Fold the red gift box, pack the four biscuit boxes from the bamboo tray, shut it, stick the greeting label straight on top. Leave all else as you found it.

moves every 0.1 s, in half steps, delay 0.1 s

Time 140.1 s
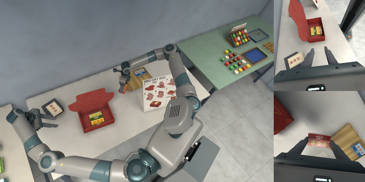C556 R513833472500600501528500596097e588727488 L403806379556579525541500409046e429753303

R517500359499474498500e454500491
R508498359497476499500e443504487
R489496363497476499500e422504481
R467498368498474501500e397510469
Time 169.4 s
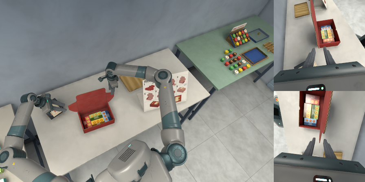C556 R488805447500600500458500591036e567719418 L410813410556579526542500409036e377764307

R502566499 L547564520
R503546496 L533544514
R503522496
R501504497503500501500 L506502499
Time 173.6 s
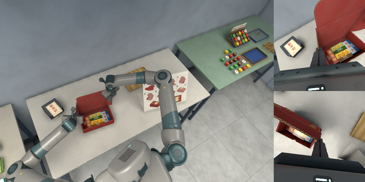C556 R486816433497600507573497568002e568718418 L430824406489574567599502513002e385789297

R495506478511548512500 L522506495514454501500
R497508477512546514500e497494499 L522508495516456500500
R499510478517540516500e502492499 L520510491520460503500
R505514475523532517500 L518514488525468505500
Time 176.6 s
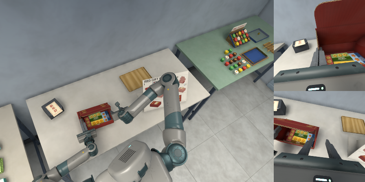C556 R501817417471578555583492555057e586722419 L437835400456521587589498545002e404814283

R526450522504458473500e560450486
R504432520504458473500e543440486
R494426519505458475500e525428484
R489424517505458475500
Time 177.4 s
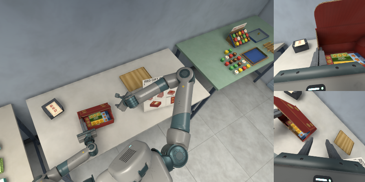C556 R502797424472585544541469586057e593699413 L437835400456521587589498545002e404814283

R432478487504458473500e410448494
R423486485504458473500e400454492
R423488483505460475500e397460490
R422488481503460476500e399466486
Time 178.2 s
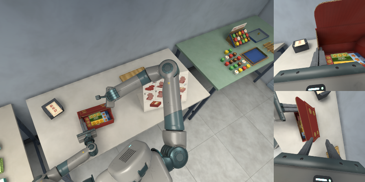C556 R479792419479591536489461591057e565686409 L437835400456521587589498545002e404814283

R438520470504460478500
R464530463502472483500e433512489
R492538459
R514546458
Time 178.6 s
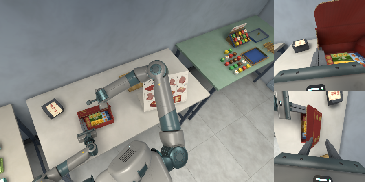C556 R468795415484593534463463585057e550687407 L437835400456521587589498545002e404814283

R519554460
R516564471
R511576483
R504580495e489582526
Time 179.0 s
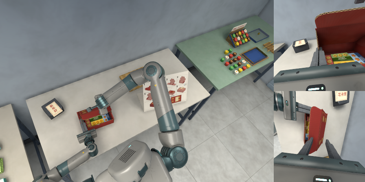C556 R470803408484593534461463584056e546691407 L437835399456520587589498545002e404814283

R498580508e495590528
R491572525
R485560540
R479540554
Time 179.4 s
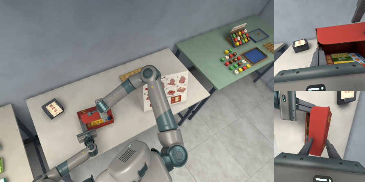C556 R470816409484593534461463584056e545703411 L437835400456520587589498545002e404814283

R477522558e500540509
R490508533e514542513
R505504497500500500500e518536513
R516502475489500497500e513518507
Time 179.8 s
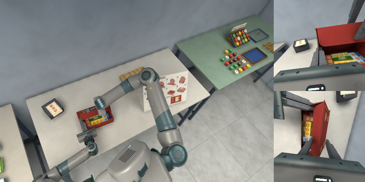C556 R466821417485593533460464584057e546712413 L436835400455522587589499546002e404814284

R515502474476500490500e506510503
R512502480466502484500
R508500482464500483500
R506500486474500489500
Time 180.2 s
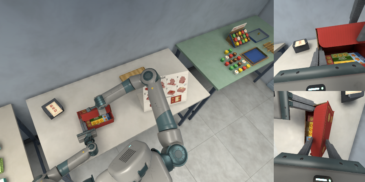C556 R468822413490597523459475588057e547712414 L437835400456521587589499546002e404814284

R504500491486500494500
R503502494
hold
hold
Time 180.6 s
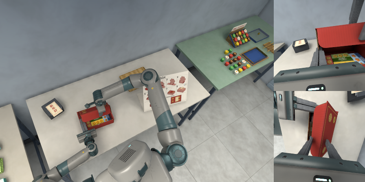C556 R469821412495599512458487590057e547714414 L437835400456521587589498545002e404814283

hold
hold
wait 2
L502496499502500499522
hold
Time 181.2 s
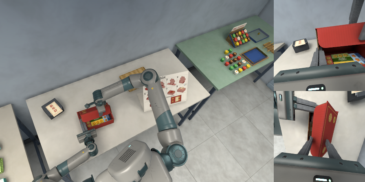C556 R469821412495599512458487590057e547714414 L437835400456521587589498545002e404814283

hold
hold
L503498496
L513492473
L526486443e499506473
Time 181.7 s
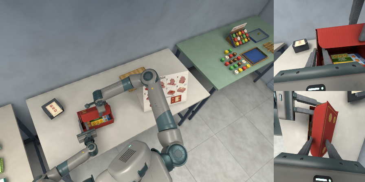C556 R469822412495599512458487590057e547714414 L437835400456521587589497545024e404814283

L537480417e501510463
R503504496 L533478409e500508457
R502512492510500506500 L492476418e476490447
R503524485522500511500 L443476433e446466438
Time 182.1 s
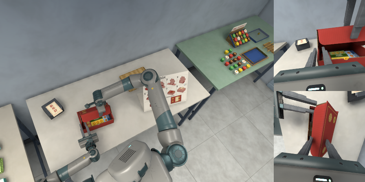C556 R469822412495599512458487590057e547714414 L442832388456521588589497545024e404815277

R505536479533498514500 L433482456501498502500e444462451
R506540477536498517500 L455490476
R506540478536498517500
R510542481535500518500e486554503
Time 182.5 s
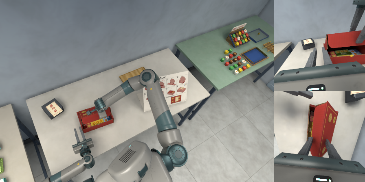C556 R469826409488595527459470586057e544714413 L433829379456521587589498545024e396810269

R509540486526500515500e497574506
R506536490516500509500e504570507
R504528495500500500500e505538504
R504520498485500492500
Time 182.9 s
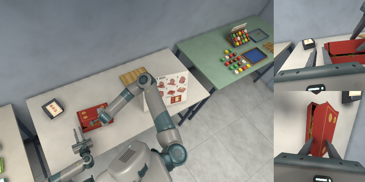C556 R470833407480588543462452579057e543724414 L433829379456521587589498546024e396810268

R504514498473500487500
R504510498467500486500
R504506498475500491500
R502502499
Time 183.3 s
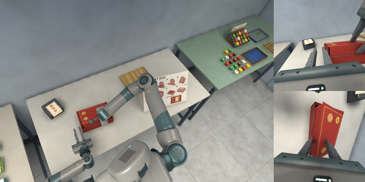C556 R471836406485593533459464584057e544724414 L433829379456521587589498546024e396810268

R502500499495502498500
R502500499
hold
L500498500498500501500
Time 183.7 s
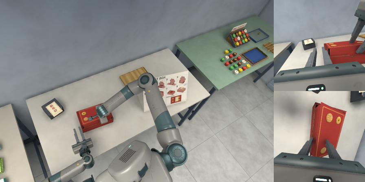C556 R471836406487595527459470586057e544723414 L433829379456521587589498546024e396810268

R502504499491500496500 L489500506493504513500
R500506500482498492500 L477502512487508527500
R500508500473498487500 L467504518481510537500
R498508501470498487500 L463504520479510541500
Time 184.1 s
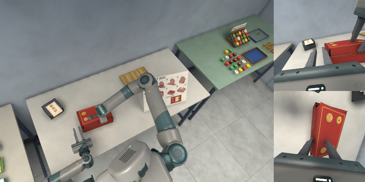C556 R471836406489597523458474587057e544723414 L431829380456521587590505544024e395809269

R498508496470500487500 L463504520478510544500e466464521
R502508495476500490500 L470504516481510536500
R502504495486500494500 L482502510489506522500
R503502496
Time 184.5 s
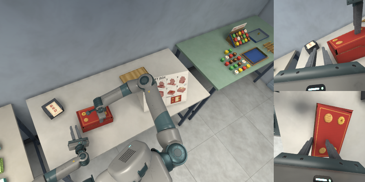C556 R470838406497600506457494590057e544727414 L425831384456521587587533536024e389802272

hold
hold
R502498499
hold
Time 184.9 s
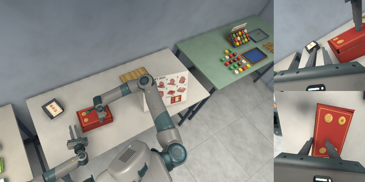C556 R470838406498600504457495590057e544727414 L424831384456521587587535535024e389802272

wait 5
R504500498497500499500 L499498503498502505500
R505504497494500497500 L494498506495504512500
R506506494487500493500 L482500512488506525500
R507510492479500491500 L472504515481508533500
